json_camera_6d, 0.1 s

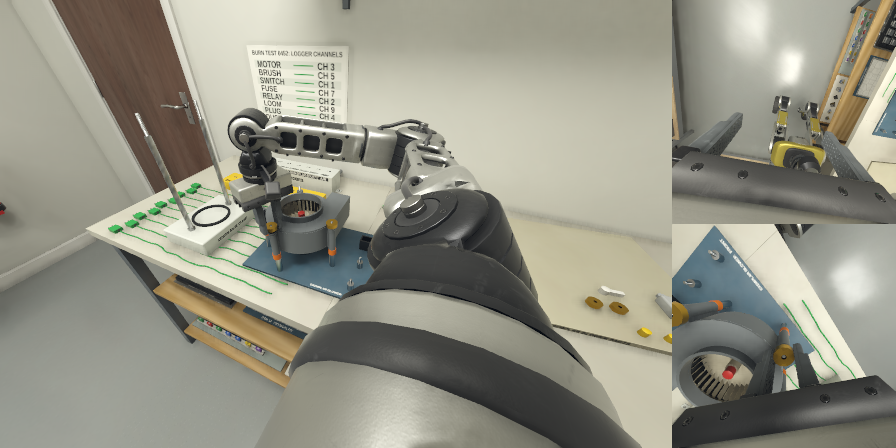R -147 3 539, 0 79 62, -74 41 -53, 26. L -304 120 -73, 0 79 62, 40 -56 72, 110. Base. Head -66 38. Camera 492, 0 -79 -61
{"right": {"position": [-0.147, 0.003, 0.539], "rotation": [0.673, 0.456, -0.583, -0.740, 0.413, -0.531], "gripper": 0.026}, "left": {"position": [-0.304, 0.120, -0.073], "rotation": [-0.914, -0.249, 0.319, 0.405, -0.563, 0.721], "gripper": 0.110}, "base": [0.000, 0.000, 0.000], "head": [-1.153, 0.662]}

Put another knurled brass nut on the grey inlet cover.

{"right": {"position": [-0.147, 0.005, 0.540], "rotation": [0.379, 0.570, -0.729, -0.925, 0.233, -0.299], "gripper": 0.000}, "left": {"position": [-0.304, 0.119, -0.073], "rotation": [-0.914, -0.249, 0.320, 0.405, -0.562, 0.721], "gripper": 0.110}, "base": [0.000, 0.000, 0.000], "head": [-1.152, 0.662]}
